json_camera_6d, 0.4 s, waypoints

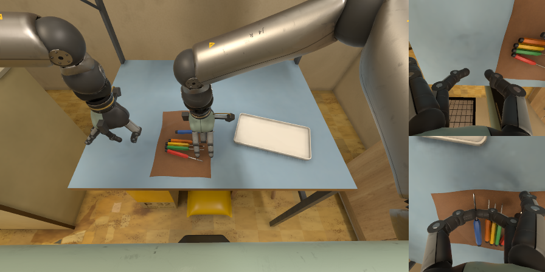R 2 -13 654, 8 40 91, -3 92 -39, 0, tips 0 -10 129, 23 82 143, 0 5 131, -23 83 142. L -245 8 573, 1 57 82, 100 2 -3, 28, tips 0 24 145, 23 -103 129, 0 -22 147, -23 -103 129. Base. Camera 576, 0 -57 -82
{"right": {"position": [0.002, -0.013, 0.654], "rotation": [0.996, -0.009, -0.088, -0.027, 0.918, -0.395], "gripper": 0.000, "thumb": [0.000, -0.010, 0.129], "index": [0.023, 0.082, 0.143], "middle": [0.000, 0.005, 0.131], "ring": [-0.023, 0.083, 0.142]}, "left": {"position": [-0.245, 0.008, 0.573], "rotation": [0.035, -0.819, 0.573, 0.999, 0.022, -0.029], "gripper": 0.028, "thumb": [0.000, 0.024, 0.145], "index": [0.023, -0.103, 0.129], "middle": [0.000, -0.022, 0.147], "ring": [-0.023, -0.103, 0.129]}, "base": [0.000, 0.000, 0.000]}

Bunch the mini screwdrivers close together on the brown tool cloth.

{"right": {"position": [-0.022, -0.003, 0.643], "rotation": [0.998, 0.029, -0.053, -0.053, 0.842, -0.536], "gripper": 0.000, "thumb": [0.000, -0.006, 0.127], "index": [0.023, 0.082, 0.143], "middle": [0.000, -0.002, 0.127], "ring": [-0.023, 0.083, 0.142]}, "left": {"position": [-0.245, 0.008, 0.573], "rotation": [0.035, -0.818, 0.574, 0.999, 0.021, -0.030], "gripper": 0.028, "thumb": [0.000, 0.024, 0.145], "index": [0.023, -0.103, 0.129], "middle": [0.000, -0.022, 0.146], "ring": [-0.023, -0.103, 0.129]}, "base": [0.000, 0.000, 0.000]}
